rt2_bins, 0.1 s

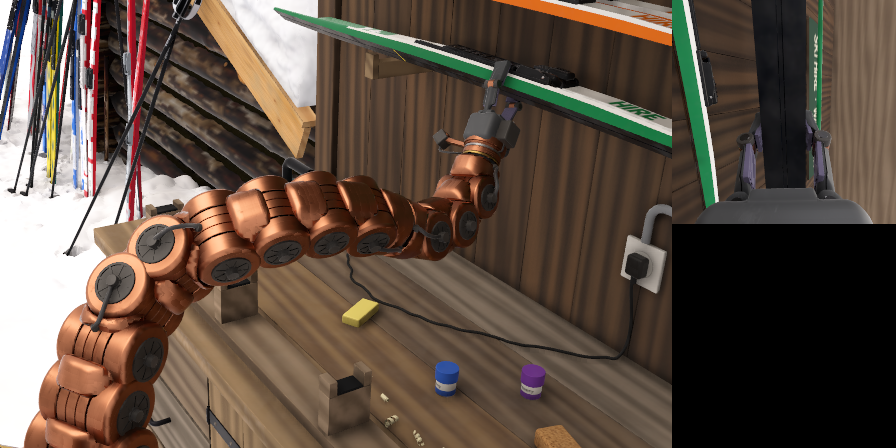R 694 -466 532, 67 -20 71, -54 54 65, 43. Camera -773 -494 903, 89 19 -41, 22 -97 3

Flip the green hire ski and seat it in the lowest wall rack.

0 134 122 129 124 125 128 165
